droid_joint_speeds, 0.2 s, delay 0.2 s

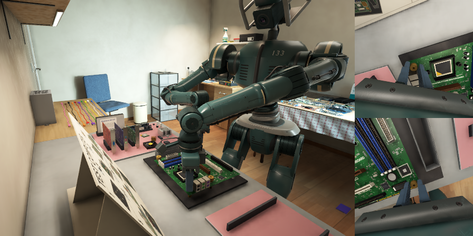R joints 41 43 -63 125 -124 101 98, 327 -152 57, 0 0 -100, -46 -89 0, 20. L joints 86 -7 -118 38 -71 71 -5, 573 -7 58, -1 1 -100, -74 -67 0, 23. Torso joints 419. Base. Camera 1000 319 443, -71 -63 -31, -66 75 1

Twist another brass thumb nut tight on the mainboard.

[0.24, 0.06, -0.28, 0.01, 0.09, -0.14, -1.68, 0.70, 0.05, 0.04, -0.08, 0.10, 0.07, -0.06, 1.88, 0.89, 0.000, 0.000, 0.000, 0.00]
